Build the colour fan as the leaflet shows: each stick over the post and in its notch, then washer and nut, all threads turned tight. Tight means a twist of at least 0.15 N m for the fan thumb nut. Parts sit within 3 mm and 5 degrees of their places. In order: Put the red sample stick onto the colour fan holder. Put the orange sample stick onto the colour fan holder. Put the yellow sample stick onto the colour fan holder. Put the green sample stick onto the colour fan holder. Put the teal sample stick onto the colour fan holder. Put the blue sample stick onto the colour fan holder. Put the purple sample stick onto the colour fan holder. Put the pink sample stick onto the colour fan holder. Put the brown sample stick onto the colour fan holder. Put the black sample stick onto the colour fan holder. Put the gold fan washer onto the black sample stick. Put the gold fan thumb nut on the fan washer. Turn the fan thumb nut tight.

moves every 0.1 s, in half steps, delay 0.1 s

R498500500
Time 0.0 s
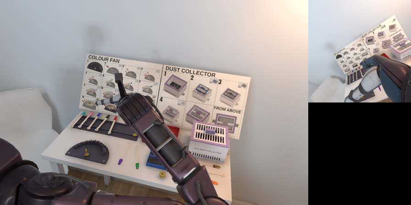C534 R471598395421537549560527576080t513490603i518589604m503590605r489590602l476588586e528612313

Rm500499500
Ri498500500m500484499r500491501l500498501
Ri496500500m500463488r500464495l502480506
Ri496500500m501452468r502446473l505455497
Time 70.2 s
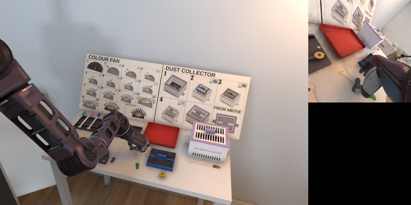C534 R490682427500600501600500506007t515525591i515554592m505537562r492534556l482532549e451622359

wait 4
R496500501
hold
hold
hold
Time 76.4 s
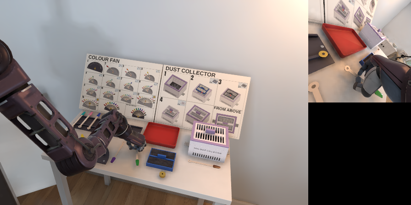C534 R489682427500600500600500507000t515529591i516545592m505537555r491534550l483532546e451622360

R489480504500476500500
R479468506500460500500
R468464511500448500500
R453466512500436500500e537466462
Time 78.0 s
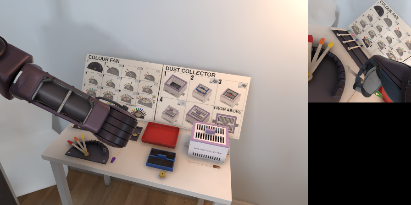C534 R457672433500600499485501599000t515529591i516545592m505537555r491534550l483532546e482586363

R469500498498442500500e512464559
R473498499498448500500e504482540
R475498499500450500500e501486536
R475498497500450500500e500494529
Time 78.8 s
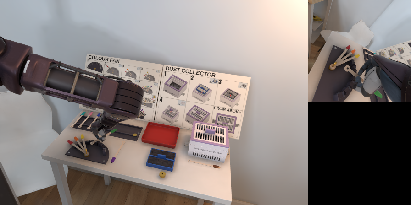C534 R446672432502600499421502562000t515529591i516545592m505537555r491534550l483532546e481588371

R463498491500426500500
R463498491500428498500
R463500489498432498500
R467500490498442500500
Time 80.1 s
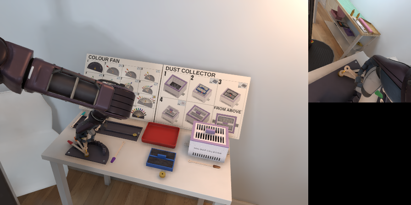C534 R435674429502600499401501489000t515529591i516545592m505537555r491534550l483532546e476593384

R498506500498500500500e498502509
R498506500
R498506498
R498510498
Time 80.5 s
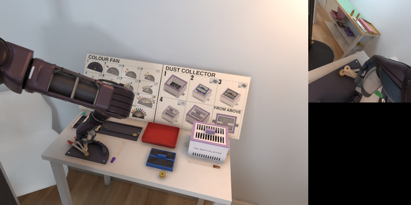C534 R435676429501600498401501489000t515529591i516545592m505537555r491534550l483532546e475593385

R498514500
R498516500
R498518500
R498514500
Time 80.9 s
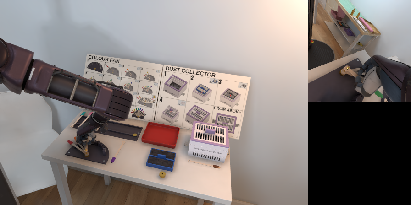C534 R435679429501600498401501489000t515529591i516545592m505537555r491534550l483532546e474596385

R498512498
R498508498
R498506498
hold
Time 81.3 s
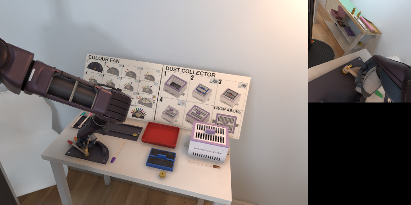C534 R435681429501600498401501489000t515529591i516545592m505537555r491534550l483532546e473597385

hold
R498500500
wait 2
Rt500503499i500497499
Rt500499500i500499500
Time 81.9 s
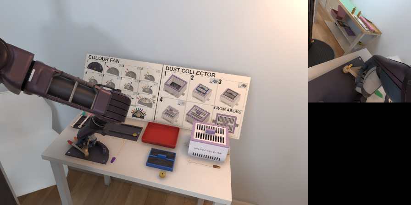C534 R435681429501600498401501489000t515529591i516545592m505537555r491534550l483532546e473598385

Rt500498500i500502500
Rt500495500i499505500
Rt500495500i499509500m500500502r500500501l500500501
Rt500498500r500500502l500500503
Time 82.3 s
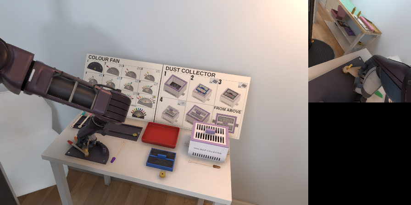C534 R435681429501600498401501489005t515525591i515550592m505537556r491534550l483532546e473598385

hold
Rm500500505r500500502
R498492500r500500502l500500501
R496478501m500500504l500500501
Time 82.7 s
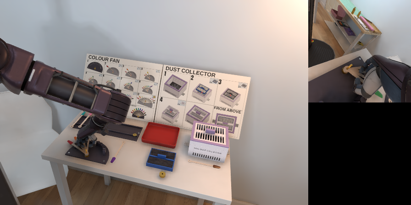C534 R435681429501600498401501489008t515525591i515554592m505536560r492533553l482532548e473597385

R489472517500504500500r500500502
R477478539500510500500m500500501l500500501
R463486569500514500500
R452494592502518500500l500501501
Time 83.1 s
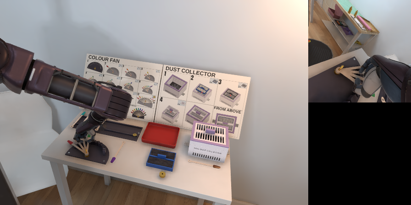C534 R431677436501600498400501494008t515525591i515554592m505536562r492533555l482532550e472597389

R446498603502522500500
R445498607502526500500
R445498607502526500500
R446498605502526500500
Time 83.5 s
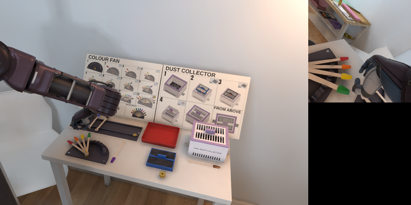C534 R421677457501600498401501510008t515525591i515554592m505536562r492533555l482533550e461602401

R447502601504524499500
R452506594504520499500
R463516567502514500500
R479524537502510500500
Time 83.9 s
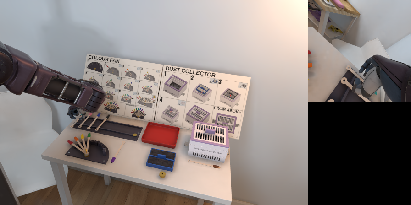C534 R412678475500600499403501524008t515525591i515554592m505536562r492533555l482533550e445606413

R492526512
hold
R498504498
hold
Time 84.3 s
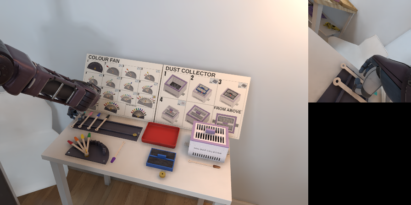C534 R411682476501600500403501526008t515525591i515554592m505536562r492533555l482533550e440608414

hold
hold
R500498498
R502496498
hold
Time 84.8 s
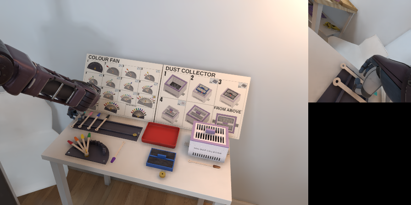C534 R411682476501600500403501526008t515525591i515554592m505536562r492533555l482533550e441608414

hold
hold
R497500495
R495504495500498502500
R495508495
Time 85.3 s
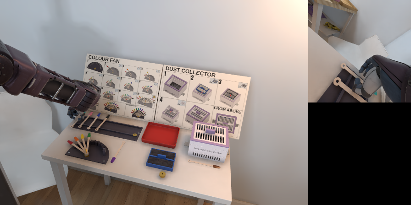C534 R411682476500600500403500526008t515525591i515554592m505536562r492533555l482533550e441608414

R495510497
R497508496
hold
R500500498
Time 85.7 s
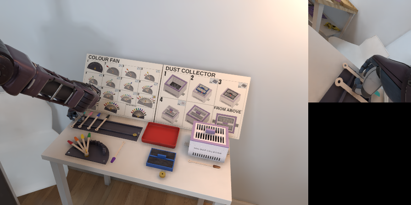C534 R411684476500600500403500525008t515525591i515554592m505536562r492533555l482533550e439609414

hold
hold
Rt500504500i501494500
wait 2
Ri501494500
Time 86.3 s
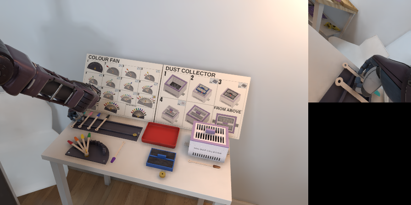C534 R411684476500600500403500525001t515529591i516549592m505536562r492533555l482533550e439609414

Rt500501500i500494500
Rt500502499i500494499
Rt500499499i500499499
Rt500503498i501497498m500500499l500500499
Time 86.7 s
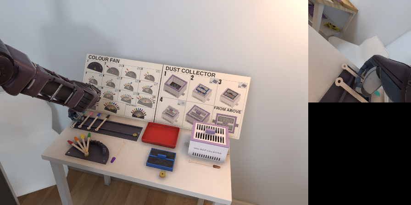C534 R411684476500600500403500525000t515529591i516545593m505536562r492533555l482533550e439609414

Rt501506497i501495497m500500497r500500498l501500498
hold
Rm500500497r500500497l501500498
Rm500500497l501500498
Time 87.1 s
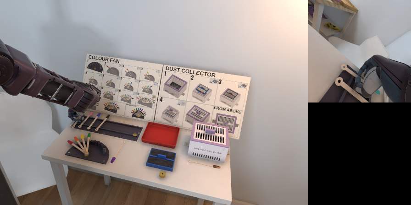C534 R411684476500600500403500525000t515528591i516545592m505537559r492533553l482533548e439609414

Rr500500498
Rm500500497r500500498l500500498
hold
Rm500500498r500500498l501499499
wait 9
R498494498
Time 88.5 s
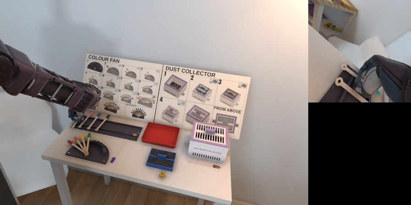C534 R411684476500600500403500525000t515528591i516545592m505537555r492533550l483532545e439609414

R498488498
R500482498
R502480498
R500478498
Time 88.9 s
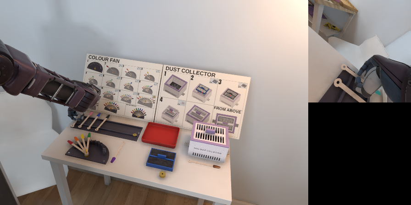C534 R410682476500600500403500525000t515529591i516545592m505537555r492533550l483532545e441608414

R498478498
R497486496
hold
hold
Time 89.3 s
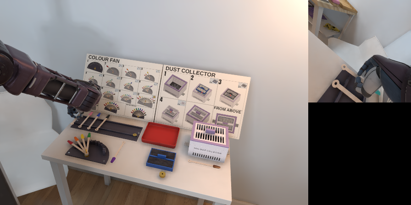C534 R410678476500600500403500525000t515529591i516545592m505537555r492533550l483532545e444607413

hold
R503482493e518486498
R509468484e539480490
R524466460500498500500e563476471
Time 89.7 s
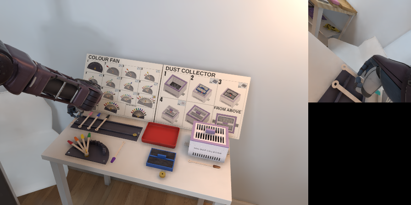C534 R411675475500600500403500525000t515529591i516545592m505537555r492533550l483532545e447605412

R538474435e580474453
R549484412498496500500
R555492401498494502500
R557498398498494502500
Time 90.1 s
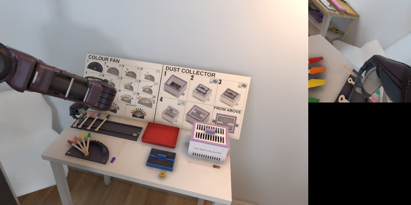C534 R420672460500600500403500523000t515529591i516545592m505537555r492533550l483532545e463599401

R559500398498494500500
R557500400498496500500
R556500403498496500500
R548500417498496500500
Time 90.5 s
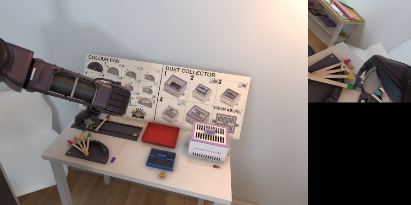C534 R431672441499600499402499520000t515529591i516545592m505537555r492533550l483532545e475594386

R538502435
R523508461
R510514480
hold
